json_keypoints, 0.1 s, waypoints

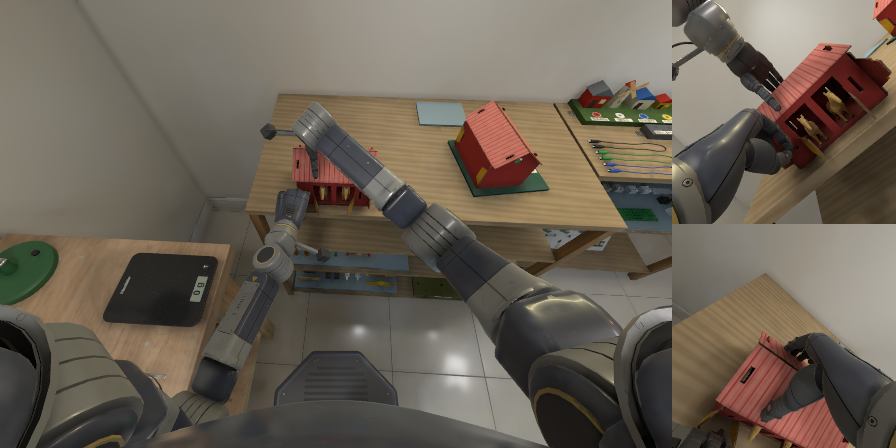R 649 53 976, 5 0 -100, 100 -2 5, 96, tips 16 -9 124, 21 103 125, 3 104 125, -13 99 121, -28 96 106. L 553 92 906, 70 -2 -72, -70 20 -69, 0, tips 13 -42 123, 21 -52 123, 6 -35 72, -10 -40 66, -22 -39 60. Base. Head 0 58. Camera 101 0 1510, 53 0 -85, 0 -100 0
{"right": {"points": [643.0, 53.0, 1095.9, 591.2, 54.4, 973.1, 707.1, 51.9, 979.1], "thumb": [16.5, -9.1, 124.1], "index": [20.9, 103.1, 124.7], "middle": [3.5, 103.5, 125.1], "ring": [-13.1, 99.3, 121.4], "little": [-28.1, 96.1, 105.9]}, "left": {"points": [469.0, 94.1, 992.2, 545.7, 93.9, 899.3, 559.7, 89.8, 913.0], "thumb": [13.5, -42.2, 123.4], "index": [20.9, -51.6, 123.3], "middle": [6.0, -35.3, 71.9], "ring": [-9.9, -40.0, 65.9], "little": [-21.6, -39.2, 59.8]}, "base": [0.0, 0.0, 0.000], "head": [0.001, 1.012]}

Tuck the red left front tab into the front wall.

{"right": {"points": [641.8, 52.1, 1084.4, 595.8, 52.3, 962.6, 696.7, 50.9, 966.4], "thumb": [13.2, -1.6, 126.0], "index": [21.3, 95.5, 126.8], "middle": [3.9, 100.1, 125.8], "ring": [-12.7, 98.0, 121.3], "little": [-28.1, 96.8, 106.1]}, "left": {"points": [457.8, 101.0, 991.8, 534.3, 101.0, 898.8, 548.1, 95.4, 912.3], "thumb": [15.5, -43.2, 123.3], "index": [20.1, -49.1, 122.6], "middle": [6.1, -35.2, 72.0], "ring": [-9.9, -40.0, 65.6], "little": [-20.9, -38.9, 59.3]}, "base": [-0.6, 0.3, 0.001], "head": [0.002, 1.011]}
